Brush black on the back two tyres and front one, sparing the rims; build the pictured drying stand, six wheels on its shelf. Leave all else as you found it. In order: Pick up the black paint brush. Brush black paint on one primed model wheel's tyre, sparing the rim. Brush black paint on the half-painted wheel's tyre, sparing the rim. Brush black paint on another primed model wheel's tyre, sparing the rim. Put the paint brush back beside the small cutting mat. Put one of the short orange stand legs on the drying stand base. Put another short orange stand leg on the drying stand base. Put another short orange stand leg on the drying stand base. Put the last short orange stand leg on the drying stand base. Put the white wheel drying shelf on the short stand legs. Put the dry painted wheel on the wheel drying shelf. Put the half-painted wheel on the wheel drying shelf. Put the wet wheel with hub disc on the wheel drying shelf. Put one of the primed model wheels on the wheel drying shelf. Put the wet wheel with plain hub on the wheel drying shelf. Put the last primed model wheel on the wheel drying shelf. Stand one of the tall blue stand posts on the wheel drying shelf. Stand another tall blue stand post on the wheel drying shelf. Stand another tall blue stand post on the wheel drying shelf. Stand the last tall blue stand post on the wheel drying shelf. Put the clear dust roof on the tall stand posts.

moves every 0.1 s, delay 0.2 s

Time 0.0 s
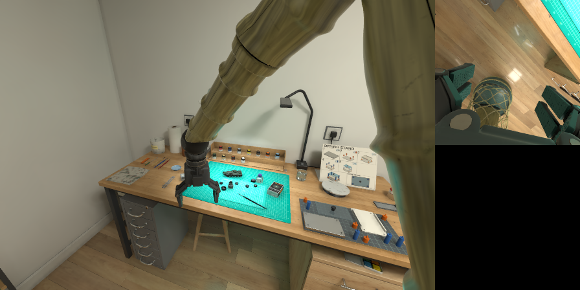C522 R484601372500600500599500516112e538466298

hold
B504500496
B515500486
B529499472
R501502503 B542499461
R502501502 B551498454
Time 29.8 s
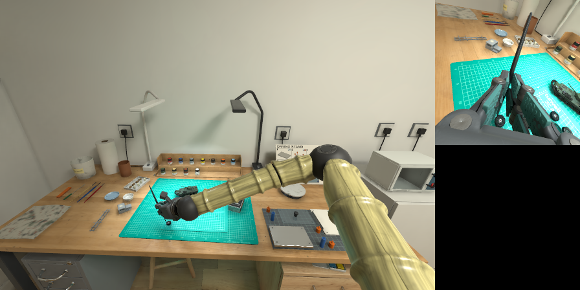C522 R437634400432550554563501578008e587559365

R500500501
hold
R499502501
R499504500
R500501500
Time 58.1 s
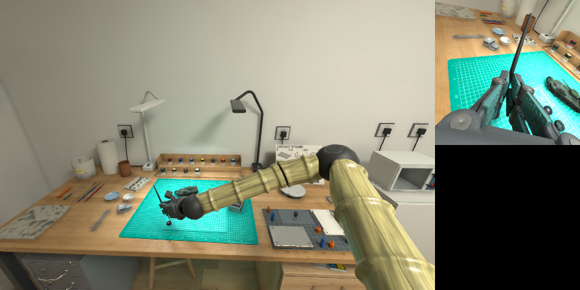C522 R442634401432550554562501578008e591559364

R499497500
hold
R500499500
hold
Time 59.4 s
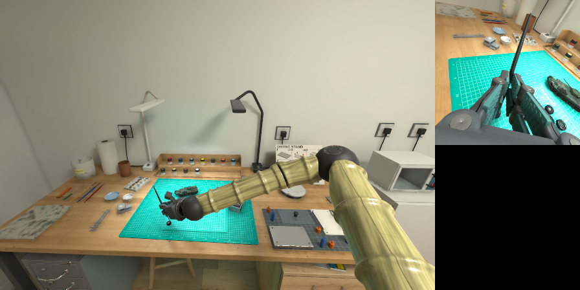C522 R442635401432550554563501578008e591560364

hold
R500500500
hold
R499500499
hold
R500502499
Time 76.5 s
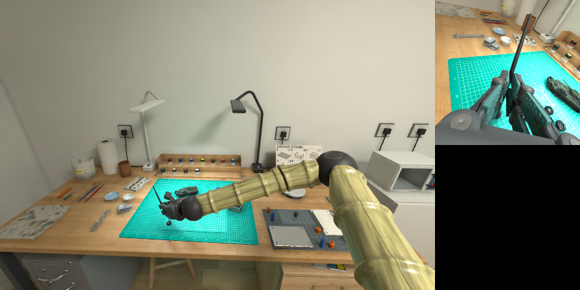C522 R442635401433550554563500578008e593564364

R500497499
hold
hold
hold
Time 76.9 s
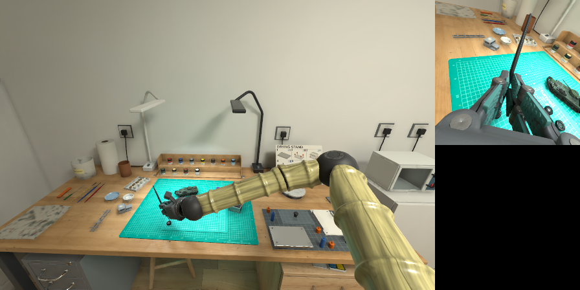C522 R442634401433550554563500578008e593564364

R500500501
hold
R500502501
R500503500
R500500500
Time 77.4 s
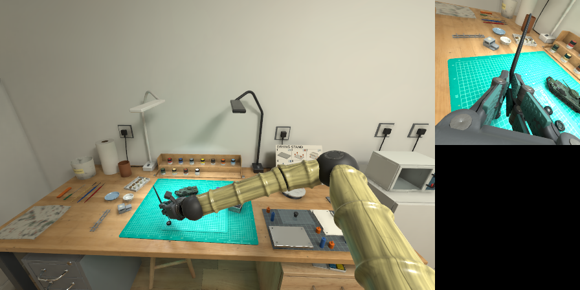C522 R442635401433550554563500578008e593564364

R500497500
hold
hold
hold
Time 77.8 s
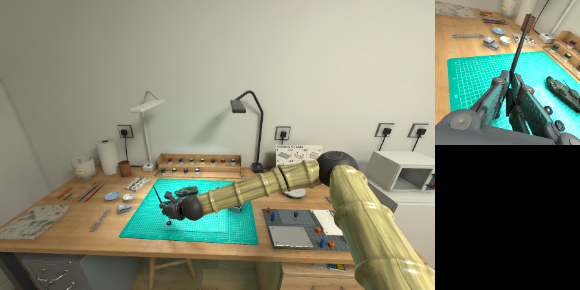C522 R442634401433550554563500578008e593564364

R499499501
hold
R500502501
R500504500
R500501500
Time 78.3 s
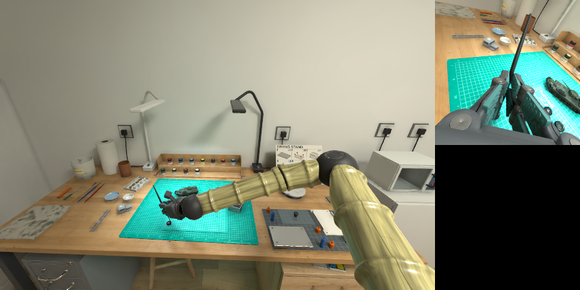C522 R442634402433550554563500578008e593564364

R500496500e500492499
Re500492499
hold
hold
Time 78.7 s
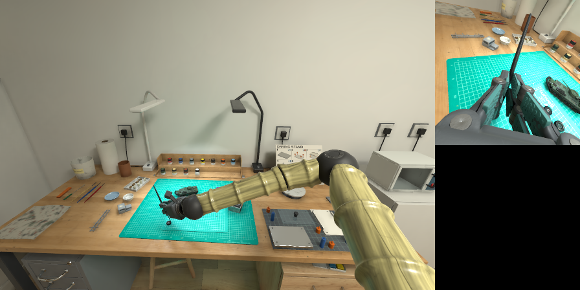C522 R442634402432550554563500578008e593563364

hold
hold
R499500501
R500502501
R500503500
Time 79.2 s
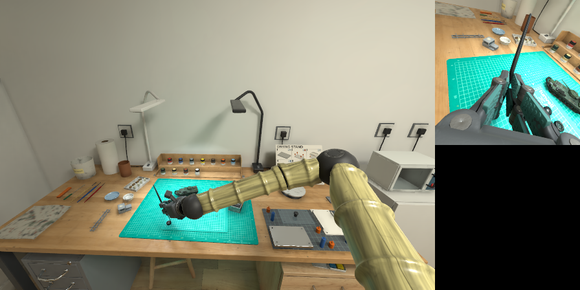C522 R442634402432550554563500578008e592563364

R500501499
R500497500
hold
hold
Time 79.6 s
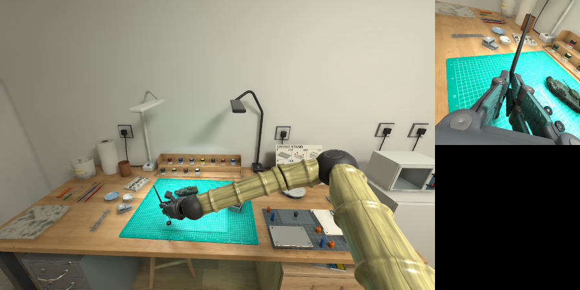C522 R442635402433550554563500578008e592563364

hold
R499500500
R499500501
R499502501
R499503500
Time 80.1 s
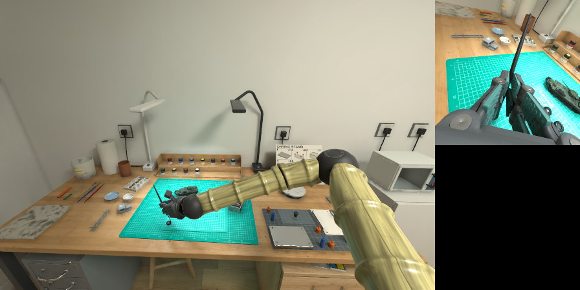C522 R442634402433550554563500578008e592563364

R500500500
R500497500
hold
hold
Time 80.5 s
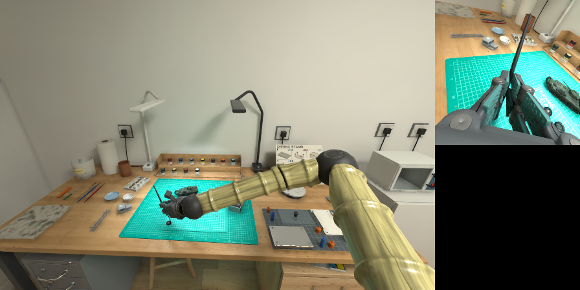C522 R442634403433550554563500578008e592563364

hold
R500499500
R499499501
R499502501
R500504500
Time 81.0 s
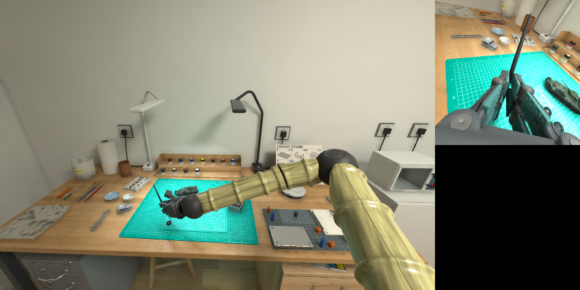C522 R442634403433550554563500578008e592563364

R500501500
R500496500
hold
hold
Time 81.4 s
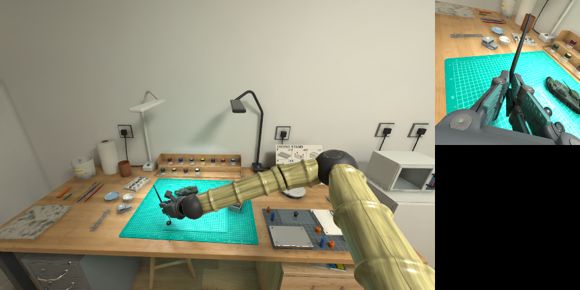C522 R442635403433550554563500578008e592563364

hold
hold
R500500499
R501500498
R501501499
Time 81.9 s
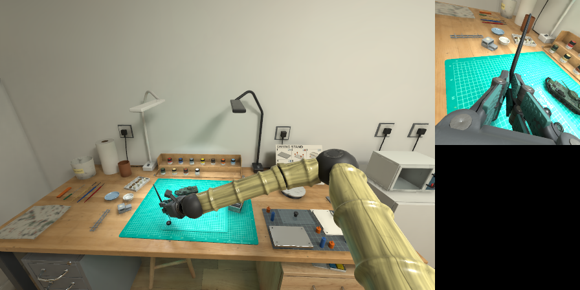C522 R442634403433550554563500578008e592563364

hold
R500501500
hold
hold
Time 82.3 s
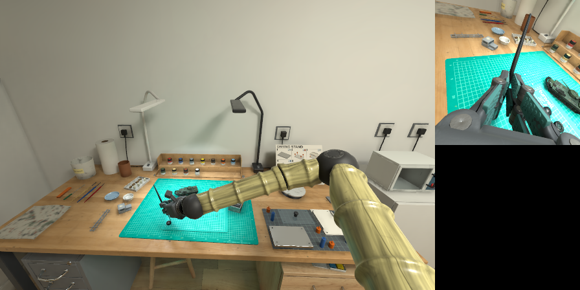C522 R442634402433550554563500578008e592563364

hold
R499500499
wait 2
R500500500
hold
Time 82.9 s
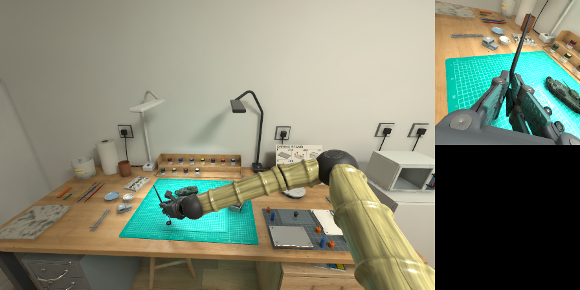C522 R442635402433550554563500578008e592563364

hold
hold
R500500499
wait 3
R499500500
R498499500
hold
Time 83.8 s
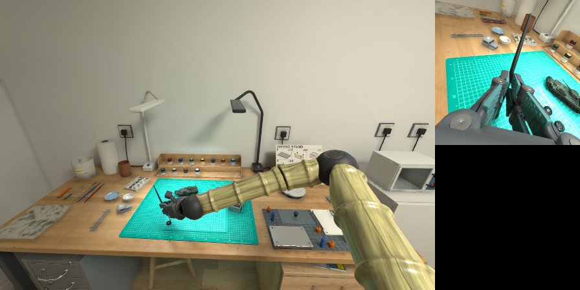C522 R442635402433550554563500578008e592563364

R500501500
R500501500
hold
hold
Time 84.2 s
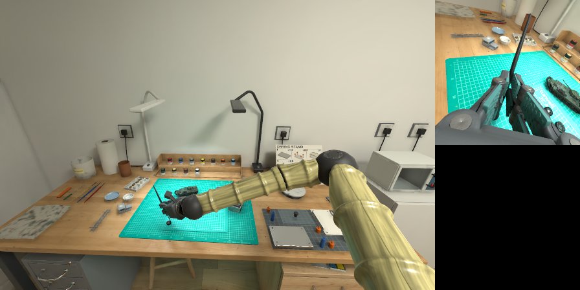C522 R442635402433550554563500578008e592564364

hold
R500499500
R500498500
R500498498
hold
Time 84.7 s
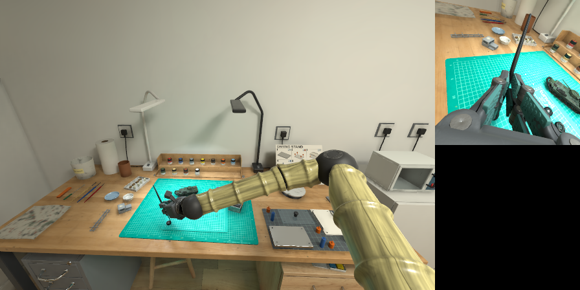C522 R442635402433550554563500578008e592564364

R500502499
R499503499
R499501499
R500497500
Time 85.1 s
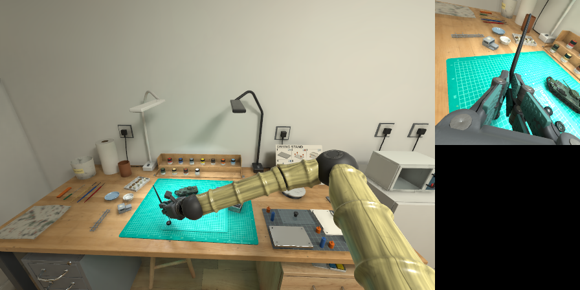C522 R442635402433550554563500578008e592564364

R500497500
hold
hold
R499500499
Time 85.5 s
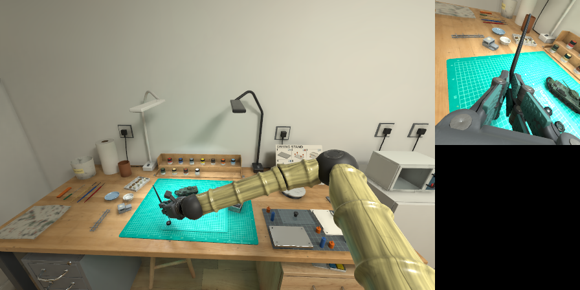C522 R442634402433550554563500578008e592563364

R499500498
R500502498
R500503499
R500500500
R499497500
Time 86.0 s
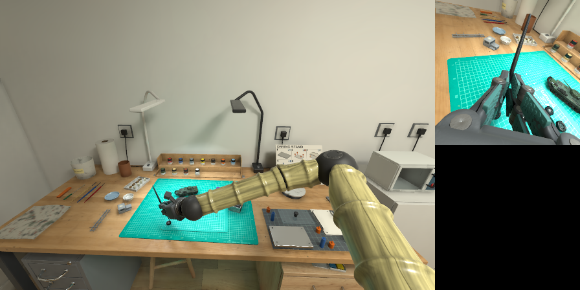C522 R442635401433550554563500578008e592564364

R499497500
hold
hold
hold
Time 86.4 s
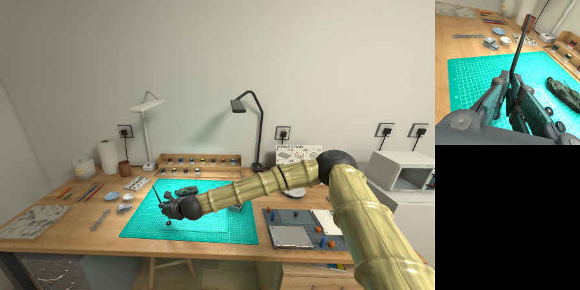C522 R441634401433550554563500578008e592564365

R500499498
R500500498
R500502499
R500503499
R500500500
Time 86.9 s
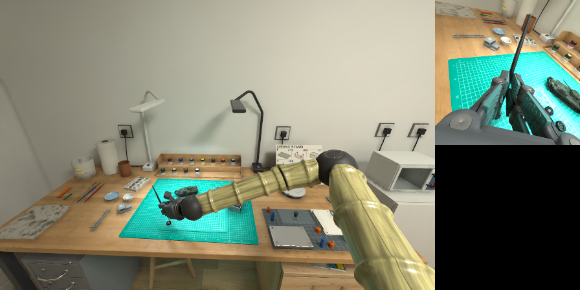C522 R441634401433550554563500578008e592564364

R499497500
R499497500
hold
hold
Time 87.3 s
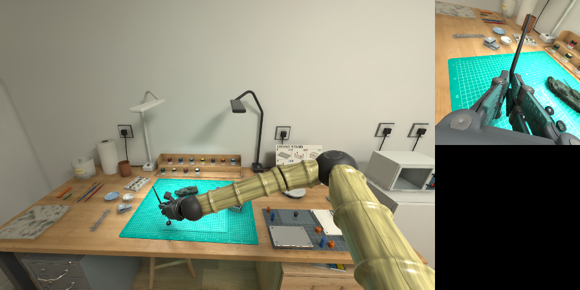C522 R441634401433550554563500578008e592564364

R500500499
R499500498
R499502499
R499503500
R500501500
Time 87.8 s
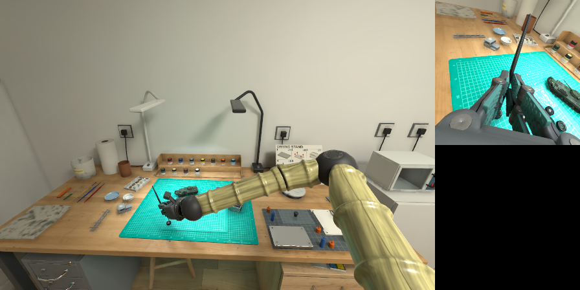C522 R441634400433550554563500578008e592564364

R500497499
hold
hold
hold
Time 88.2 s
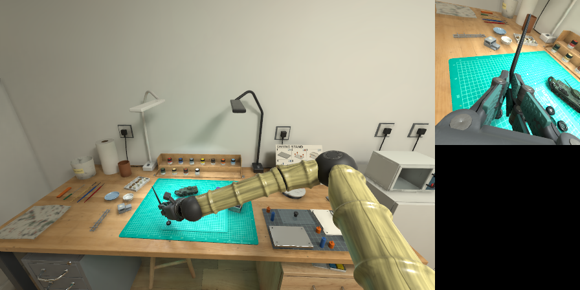C522 R441635400432550554563500578008e592564365

R499499500
R499500499
R499502499
R500503499
